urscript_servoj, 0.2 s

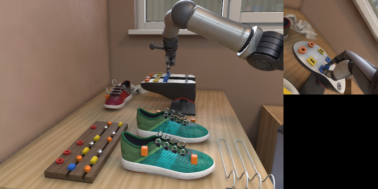R joints 128 46 -102 91 54 -37 16, -56 -663 181, 0 0 -100, -83 -56 0, 5, tips 13 27 104, 13 51 104, 6 38 52, -8 36 47. Torso joints 743. Base. Camera 855 112 382, -66 -70 -27, -73 68 0
servoj([2.2409, 0.8006, -1.7773, 1.5886, 0.9401, -0.6480, 0.2785])
rq_move(240)
set_thumb([0.013, 0.027, 0.104])
set_index([0.013, 0.051, 0.104])
set_middle([0.006, 0.038, 0.052])
set_ring([-0.008, 0.036, 0.047])
set_torso([0.743])
set_base([0.000, 0.000, 0.0000])

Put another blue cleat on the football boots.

servoj([2.2340, 0.8118, -1.7507, 1.5921, 0.9439, -0.6239, 0.2844])
rq_move(255)
set_thumb([0.014, 0.036, 0.101])
set_index([0.014, 0.042, 0.101])
set_middle([0.006, 0.037, 0.053])
set_ring([-0.008, 0.035, 0.047])
set_base([0.000, 0.000, -0.0001])
